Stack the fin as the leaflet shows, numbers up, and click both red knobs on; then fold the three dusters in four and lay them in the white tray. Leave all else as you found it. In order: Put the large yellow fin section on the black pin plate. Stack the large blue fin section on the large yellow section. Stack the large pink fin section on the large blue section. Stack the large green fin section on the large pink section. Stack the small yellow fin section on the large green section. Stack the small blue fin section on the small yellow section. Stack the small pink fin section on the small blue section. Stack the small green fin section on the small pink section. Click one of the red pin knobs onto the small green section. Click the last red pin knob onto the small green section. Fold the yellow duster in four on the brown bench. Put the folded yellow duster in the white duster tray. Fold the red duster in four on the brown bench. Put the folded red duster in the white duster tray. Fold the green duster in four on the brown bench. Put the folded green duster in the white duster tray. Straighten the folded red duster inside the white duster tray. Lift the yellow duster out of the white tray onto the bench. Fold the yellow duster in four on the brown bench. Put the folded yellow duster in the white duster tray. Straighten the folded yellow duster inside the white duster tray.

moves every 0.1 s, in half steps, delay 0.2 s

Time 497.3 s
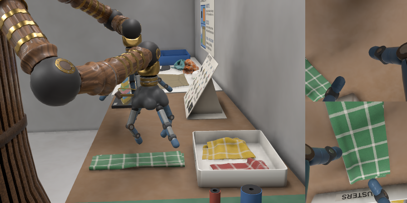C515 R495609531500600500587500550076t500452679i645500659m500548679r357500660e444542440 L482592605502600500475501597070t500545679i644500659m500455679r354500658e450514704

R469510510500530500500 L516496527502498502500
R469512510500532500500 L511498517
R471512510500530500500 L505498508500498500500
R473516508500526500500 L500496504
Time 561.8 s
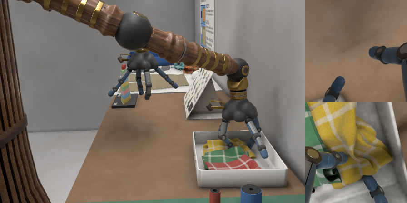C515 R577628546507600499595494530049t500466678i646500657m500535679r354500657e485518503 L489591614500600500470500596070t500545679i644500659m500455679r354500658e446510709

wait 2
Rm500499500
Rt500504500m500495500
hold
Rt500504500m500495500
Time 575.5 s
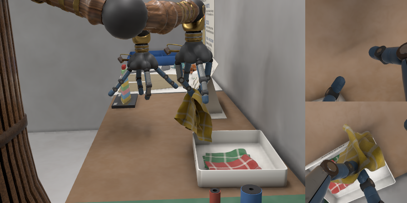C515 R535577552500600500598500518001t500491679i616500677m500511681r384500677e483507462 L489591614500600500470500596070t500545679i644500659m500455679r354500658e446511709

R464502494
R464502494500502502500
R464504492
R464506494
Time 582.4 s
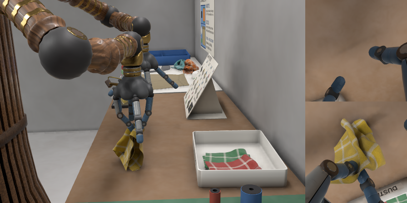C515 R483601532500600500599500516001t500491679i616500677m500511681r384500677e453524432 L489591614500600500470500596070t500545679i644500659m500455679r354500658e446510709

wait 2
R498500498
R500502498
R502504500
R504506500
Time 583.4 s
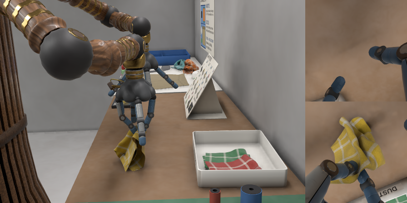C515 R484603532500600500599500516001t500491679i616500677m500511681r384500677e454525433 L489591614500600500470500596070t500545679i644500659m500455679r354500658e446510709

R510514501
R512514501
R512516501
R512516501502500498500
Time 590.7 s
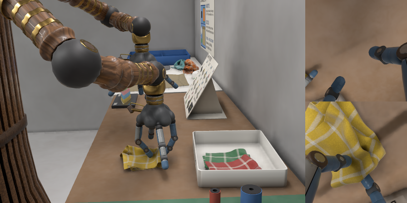C515 R500626534501600501599499516035t500472679i638500665m500527678r359500662e456531442 L489591614500600500470500596070t500545679i644500659m500455679r354500658e446511709

R502498498
R502496500t500501500
R502496500r497500497
R502498500
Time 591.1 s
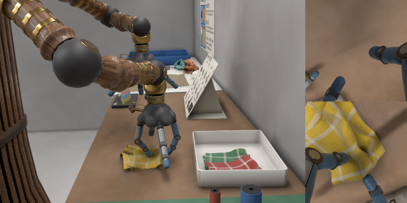C515 R501626534501600501599499516045t500468679i646500658m500532679r356500660e457531442 L489591614500600500470500596070t500545679i644500659m500455679r354500658e446511709

R502498500r495500496
R500496500
R500496500r497500497
R500494500
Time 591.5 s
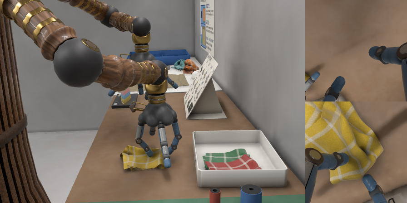C515 R502625535501600501599499516044t500468679i646500657m500532679r356500660e457531443 L489591614500600500470500596070t500545679i644500659m500455679r354500658e446511709

R498490498
R498488498
R500484500
R500480500
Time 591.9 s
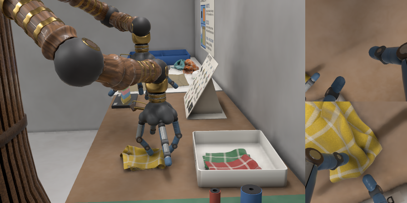C515 R502624535501600500599499516044t500468679i646500657m500532679r354500657e457531443 L489591614500600500470500596070t500545679i644500659m500455679r354500658e446511709

R498478498
R496478496
R494478496e508486497
R490478493
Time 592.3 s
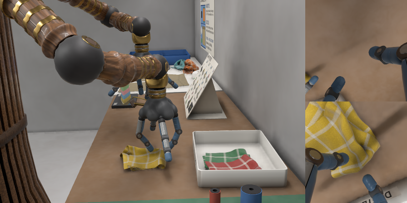C515 R503620535501600501599499516044t500468679i646500657m500532679r353500657e458529442 L489591614500600500470500596070t500545679i644500659m500455679r354500658e446511709

R489480489
R485482489500500502500r501500501
R485484491
R485486491
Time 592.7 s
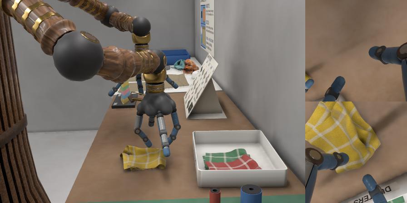C515 R501615533501600501599499516044t500468679i646500657m500532679r353500657e458527439 L489591614500600500470500596070t500545679i644500659m500455679r354500658e446510709

R487488491
R490490493
R492492495
hold
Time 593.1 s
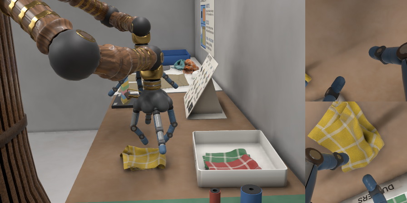C515 R498612532500600500599500516044t500468679i646500657m500532679r354500658e457526437 L489591614500600500470500596070t500545679i644500659m500455679r354500658e446510709

hold
hold
R498498500t500504500m500496500
R496498504500502498500
R495500510t500502499m500497499
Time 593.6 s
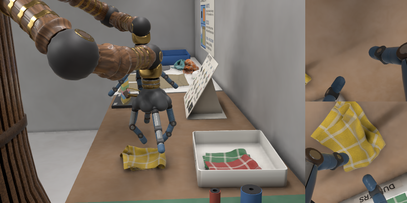C515 R497611531500600500599500516044t500468679i646500657m500532679r354500658e456526436 L489591614500600500470500596070t500545679i644500659m500455679r354500658e446510709

R493502514500504500500t500508496i496500503m500488494r504500504
R493502518500506500500t500502499i500500501m500497499r500501500
R493502522500506498500t500506498i497500503m500491497r504500503
R490502527500506498500t500509496i494500505m500487494r505500504
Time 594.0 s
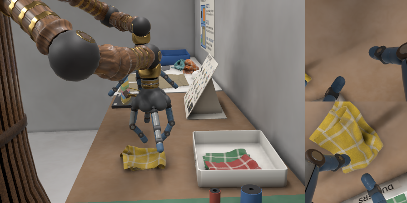C515 R497612533500600500599500514033t500473677i645500658m500526677r355500658e457527438 L489591614500600500470500596070t500545679i644500659m500455679r354500658e446510709

R488502533500508498500t500510495i492500506m500485492r508500506
R488502535500508496500t500493504i504500497m500509505r496500496e512512529
R488504535500508496500t500489506e512510529
R490508529500508498500
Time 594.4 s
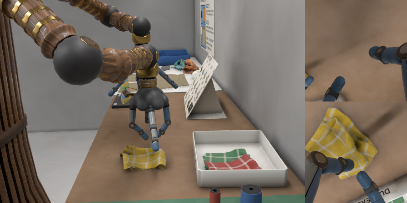C515 R495612540501600500600499509009t500484673i639500663m500512671r361500663e458530442 L489591614500600500470500596070t500545679i644500659m500455679r354500658e446510709

R490514523500506498500
R493520518500504498500
R493526512r499500500
R496526506
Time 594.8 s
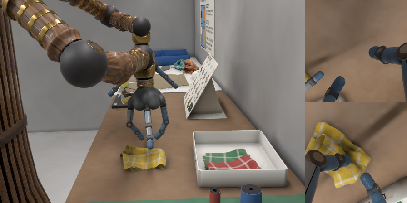C515 R493615547503600500600497503034t500473679i645500658m500526679r355500658e459533448 L489591614500600500470500596070t500545679i644500659m500455679r354500658e446510709

R496524502
R496520500
R496514500
R496508500
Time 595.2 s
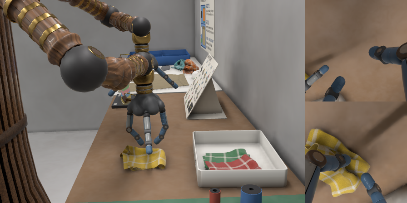C515 R493621549503600500600497502035t500473679i645500658m500527679r353500657e458536451 L489591614500600500470500596070t500545679i644500659m500455679r354500658e446510709

R498506500
hold
R498502498
R498504498
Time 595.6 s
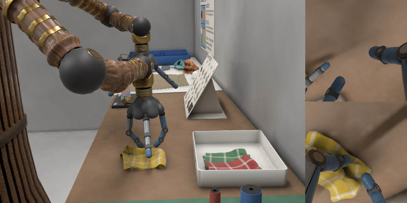C515 R492623549504600500600497502035t500473679i645500658m500527679r354500657e458537451 L489591614500600500470500596070t500545679i644500659m500455679r354500658e446510709

R498506498
R498508498
R498512498
R498512498e502500502
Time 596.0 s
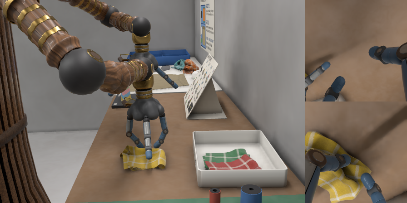C515 R492624549504600500600496502035t500473679i645500658m500527679r354500657e457538451 L489591614500600500470500596070t500545679i644500659m500455679r354500658e446510709

R496512498e504500502
R496512498
R498510498
R498510498
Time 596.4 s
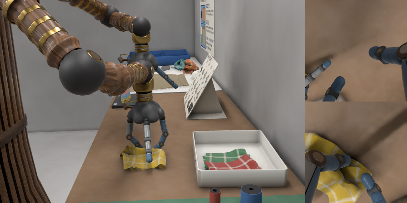C515 R492627549504600500600496502035t500473679i645500658m500527679r354500657e457538452 L489591614500600500470500596070t500545679i644500659m500455679r354500658e446511709

R498508498
R498506498
hold
hold
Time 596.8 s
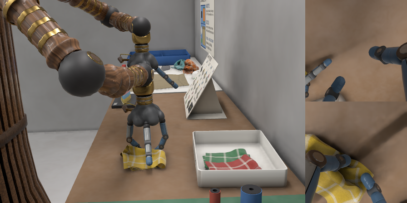C515 R492630549504600500600496502034t500473679i645500658m500527679r354500657e457539452 L489591614500600500470500596070t500545679i644500659m500455679r354500658e446511709

hold
Rm501502500
hold
hold
Rm500502501
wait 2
R498502498
R498504500t500499500
hold
R498504502t500498501m501502502
R498504506
R497502508
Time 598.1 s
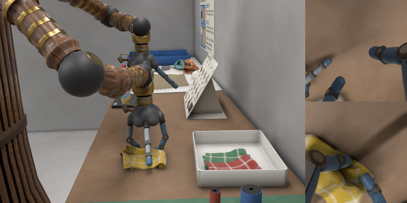C515 R492630549504600500600496502034t500473678i645500658m500527678r354500657e457539452 L489591614500600500470500596070t500545679i644500659m500455679r354500658e446511709

R497504510
R497504512
R497504514
R497504516
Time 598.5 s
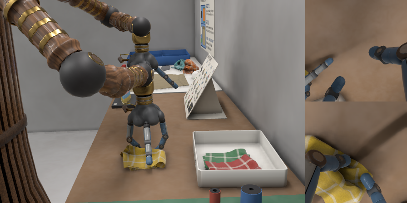C515 R493630550504600500600496502034t500473679i645500658m499527679r354500657e457540454 L489591614500600500470500596070t500545679i644500659m500455679r354500658e446511709

R497504516t500498501
R497504516m502503501
R497504516
R497504516
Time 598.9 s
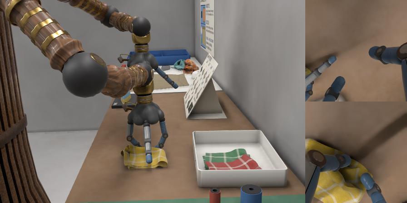C515 R492630554504600499600496502034t500473679i645500658m499527679r354500657e458540457 L489591614500600500470500596070t500545679i644500659m500455679r354500658e446511709

R499504514m503503501
R497504514m503503502e507498515
R497504512
R497504510
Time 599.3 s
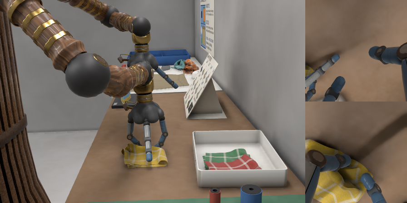C515 R492630557504600499600496502034t500473679i645500658m500527679r354500657e459541460 L489591614500600500470500596070t500545679i644500659m500455679r354500658e446511709

R497504508
hold
R498504502m501504502
Rt500497502
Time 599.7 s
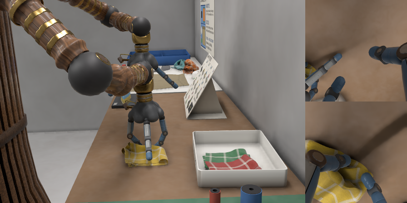C515 R492630559504600499600496502034t500473679i645500658m500527679r354500657e460541462 L489591614500600500470500596070t500545679i644500659m500455679r354500658e446510709

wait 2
R498502500t500502499m500497499 Lt500506500m500494500
R498498500t500507497i498500502m500490496r503500502 Lt500511500m500489500
R496492500t500511495i494500505m500484493r507500506 Lt500516500m500484500
R496482500i490500508m500486493r508500506 Lt500517500m500482500
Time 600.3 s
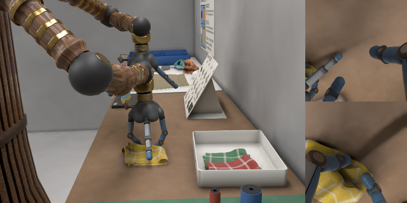C515 R492630560504600500600496502032t500474679i645500658m500526679r354500658e460541462 L489591614500600500470500596076t500548679i644500659m500452679r354500658e446510709

R498474498i491500507m500493497r508500506 Lt500517500m500482500
R498468498t500493504i506500494m500511506r494500495 Lt500517500m500482500
R498464498i509500492 Lt500517500m500482500
R498468496m500511505e512486497 Lt500518500m500481500
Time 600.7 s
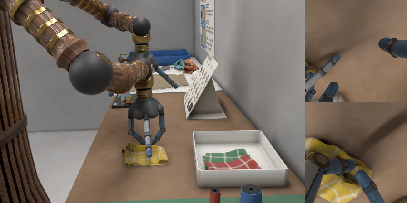C515 R492626560504600500600496502009t500484674i636500666m500512673r363500665e460540461 L489591614500600500470500596118t500569679i644500659m500431679r354500658e446510709

Rr498500498 Lt500517500m500482500
Lt500512500
R498498498
hold
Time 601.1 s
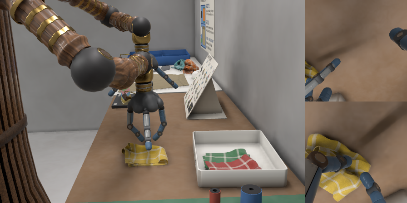C515 R492621560504600500600496502029t500476679i645500658m500524679r354500658e462538460 L489591614500600500470500596163t500592679i644500659m500409680r354500658e446510709

hold
R498498498
R498494494
R497488490 Lt500499500
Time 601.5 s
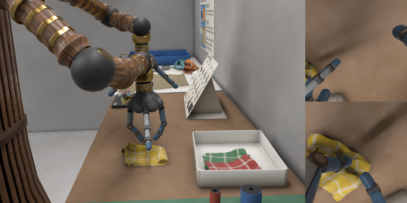C515 R492620559504600500600496502029t500476679i645500658m500525679r354500658e462538460 L489591614500600500470500596170t500595679i644500659m500406679r354500658e446510709

R497486486
R497484480500496500500 L498500496
R496484476500492500500
R494488468500488500500 L496504494
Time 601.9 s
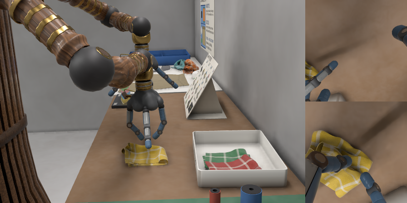C515 R492618557504600500600496503029t500476679i645500658m500525679r354500658e462537458 L489591614500600500470500596169t500594679i644500659m500406679r354500658e446510709

R495492462500482502500 L497506490502500500500
R493496457500478504500e502472466 L499508488
R493498455500476504500 L499510486502500500500
R493500455500476502500 L497514482502500498500
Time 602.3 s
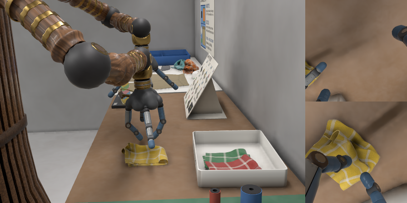C515 R491616550503600500599497514029t500476679i645500658m500525679r354500658e461534451 L489593613500600500470500596169t500594679i644500659m500406679r354500658e447511708

R493504457500478502500 L497516480504500498500
R492510463498480504500 L497518478
R494516472498484502500 L498522474502500500500
R493522480500492502500 L498524474504500500500
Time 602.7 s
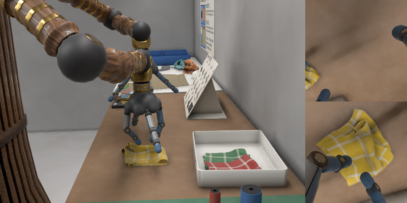C515 R490617541501600500595499532029t500476679i645500658m500525679r354500658e459528443 L489596609500600502470498595169t500594679i644500659m500406679r354500658e450514704

R495524488500496500500 L498524474504500498500
R496524494500498500500 L498522474504500498500
R496520496 L498524474
R496512496 L498524474502500500500
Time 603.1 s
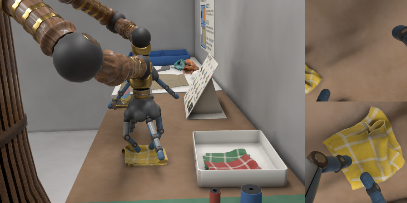C515 R489622537500600500592500539029t500476679i645500658m500525679r354500658e458528440 L489602603500600505470495595169t500594679i644500659m500406679r354500658e454518698

R498506498 L498524474
L496526476
R498502500 L496526476500500498500
R498504500 L497524478
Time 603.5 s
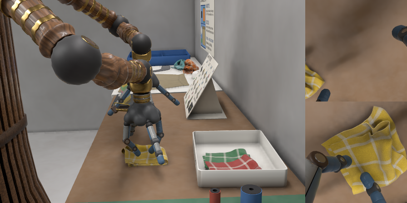C515 R489625536500600500592500538029t500476679i645500658m500525679r354500658e457529440 L489608598500600506470494595169t500594679i644500659m500406679r354500658e458522692

R498508500e504498502 L497522478
R498510498 L497520480500500500500
R498510498 L497518482
R498510500 L497516484
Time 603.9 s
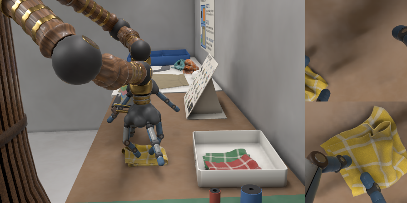C515 R489626536500600500592500538029t500476679i645500658m500525679r354500658e457529441 L488613593500600507470494595169t500594679i644500659m500406679r354500658e459526687

R498510500 L497514488
R498510500 L497510490
R498508500 L497506492
R498504500 L498504494
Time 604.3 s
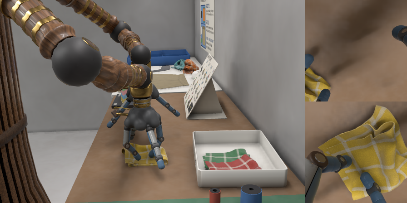C515 R489629536500600500592500538029t500476679i645500658m500525679r354500658e457530441 L488617590500600507470493595169t500594679i644500659m500406679r354500658e460529684

R498502500t500499500 L498502496
hold
hold
R498502500
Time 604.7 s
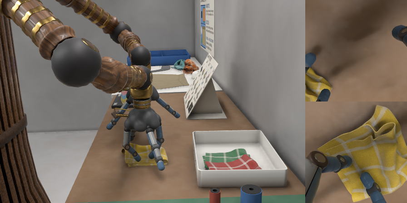C515 R489630536500600500592500538029t500476678i645500658m500525679r354500658e456531442 L488618589500600507470494595169t500594679i644500659m500406679r354500658e461530683

Rt500499501
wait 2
L498500500
Rt500498501 L498500498
L498502496
L499502492
L499502490
L499504490
L499504490
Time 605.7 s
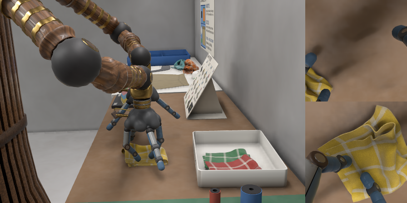C515 R489630536500600500592500538029t500476679i645500658m500525679r354500658e456531442 L488619588500600507470494595169t500594679i644500659m500406679r354500658e461530682

L499504490
Rt500498501 L499502490
L499502490
Rm499501500 L499504490
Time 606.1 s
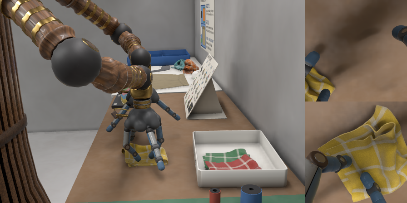C515 R489630536500600500592500538029t500476679i645500658m500525679r354500658e457531442 L488620585500600507470493595169t500594679i644500659m500406679r354500658e462531680

L499504490
Rt500497501 L499504490
L499504490
L499502490
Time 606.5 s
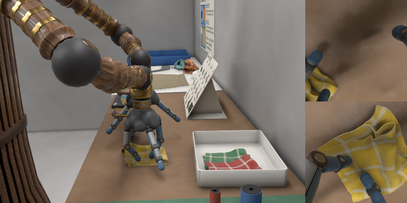C515 R489630536500600500592500538029t500476679i645500658m500525679r354500658e457531442 L488621583500600507470494595169t500594679i644500659m500406679r354500658e463533678

L499502492
R498502500t500498502 L498502494
Rm500501501 L498502496
hold
